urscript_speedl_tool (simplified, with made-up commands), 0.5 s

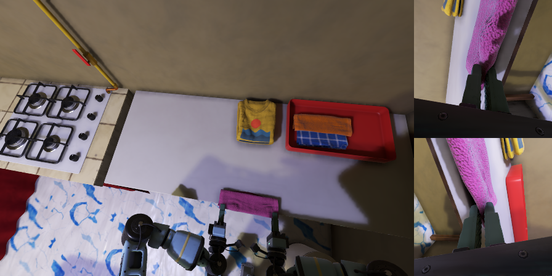R 188 878 -25, 14 29 95, 5 -96 29, 7. L -26 881 9, 15 30 94, -5 96 -29, 7. Base. Camera 898, -10 93 35, 99 11 0

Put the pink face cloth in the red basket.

right: speedl(in_tool([0.000, 0.104, 0.020, 0.40, -0.01, -0.01]), a=5)
right: rq_move(245)
left: speedl(in_tool([-0.002, -0.103, 0.019, -0.41, 0.00, -0.01]), a=5)
left: rq_move(242)
set_base([0.000, 0.000, 0.000])
